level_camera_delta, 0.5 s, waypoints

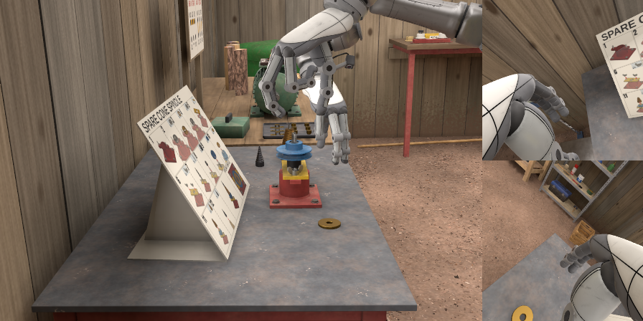R 174 306 1081, 0 100 0, 14 0 -99, 95, tips 10 -5 134, 26 107 136, 7 107 135, -11 43 71. L 86 166 842, 0 100 0, 96 0 29, 54, tips 13 -16 134, 25 -86 136, 7 -86 135, -11 -44 72. Base. Camera 474, -1 29 96, 100 3 0

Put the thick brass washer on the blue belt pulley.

R500525500500500500499t500502500i500498500m500498500r500500500 L499501501500500499499t500500500i501499500m500500500r500500499
